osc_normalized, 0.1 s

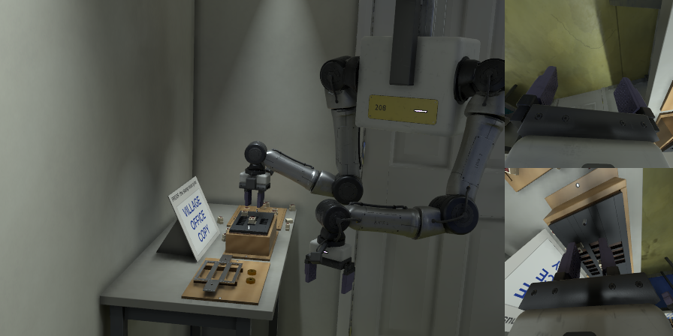R 154 -473 121, 0 0 -100, -31 95 0, 32. L 449 -2 57, 0 0 -100, 0 -100 0, 94. Base. Camera 1644 666 612, -78 -60 -19, -62 79 3

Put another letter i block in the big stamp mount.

[-0.140, -0.096, 0.001, 0.002, -0.002, -0.091, 0.32, 0.000, 0.000, 0.000, 0.000, 0.000, 0.000, -1.00, 0.000, 0.000, 0.000]
